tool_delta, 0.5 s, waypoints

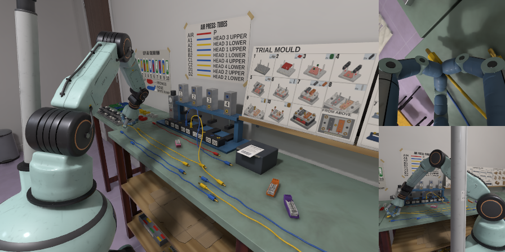R -379 406 1165, -45 85 28, 72 53 -45, 2, tips 0 -8 129, 9 3 132, -9 3 132. Base. Camera 438, -1 34 94, 100 2 0

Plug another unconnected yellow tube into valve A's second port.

R512486426483499484498t500506498i487494491m513495491 B500500500
